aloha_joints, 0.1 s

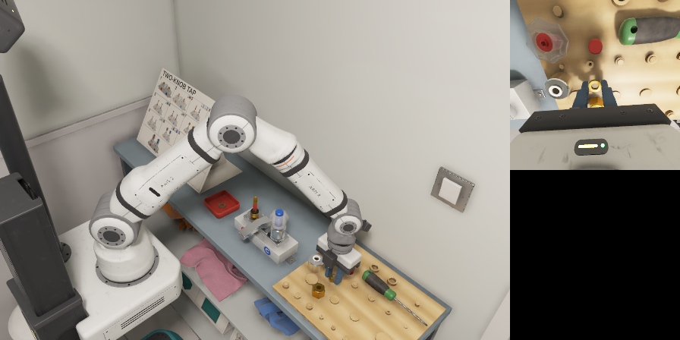R joints 44 40 99 0 41 -42, 461 -383 888, -1 0 -100, -3 -100 0, 23. Torso joints 513. Base. Camera -249 -807 1873, 54 57 -62, 74 -68 2
[0.761, 0.693, 1.734, -0.003, 0.721, -0.732, 0.21, 0.513, 0.000, 0.000, 0.000]

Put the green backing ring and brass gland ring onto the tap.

[0.739, 0.614, 1.765, -0.003, 0.770, -0.710, 0.00, 0.513, 0.000, 0.000, 0.000]
